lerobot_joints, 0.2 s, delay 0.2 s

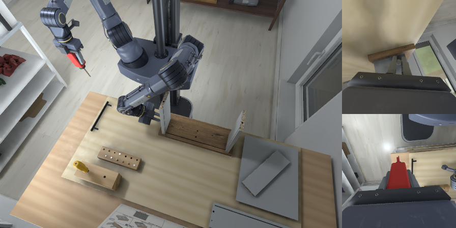R joints -36 -10 -33 111 -26 80 9, 320 -302 292, 0 0 -100, 0 100 0, 42. L joints -8 67 24 95 -60 97 -27, 384 143 52, -25 71 -66, -93 1 36, 12. Torso joints 560. Base. Camera 861 362 988, -48 -17 -86, -31 95 -2
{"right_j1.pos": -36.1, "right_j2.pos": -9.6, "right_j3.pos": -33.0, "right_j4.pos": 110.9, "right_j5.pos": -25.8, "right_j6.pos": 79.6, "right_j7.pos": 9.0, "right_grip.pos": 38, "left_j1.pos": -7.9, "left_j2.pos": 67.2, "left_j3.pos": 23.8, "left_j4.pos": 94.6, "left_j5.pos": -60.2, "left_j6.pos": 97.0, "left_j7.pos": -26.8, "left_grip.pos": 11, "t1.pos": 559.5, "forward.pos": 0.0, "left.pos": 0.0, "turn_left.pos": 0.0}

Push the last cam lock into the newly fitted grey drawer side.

{"right_j1.pos": -36.1, "right_j2.pos": -9.6, "right_j3.pos": -32.9, "right_j4.pos": 110.8, "right_j5.pos": -25.9, "right_j6.pos": 79.8, "right_j7.pos": 9.0, "right_grip.pos": 29, "left_j1.pos": -7.5, "left_j2.pos": 66.8, "left_j3.pos": 23.7, "left_j4.pos": 95.2, "left_j5.pos": -60.4, "left_j6.pos": 96.7, "left_j7.pos": -26.9, "left_grip.pos": 0, "t1.pos": 559.6, "forward.pos": 0.0, "left.pos": 0.0, "turn_left.pos": 0.0}
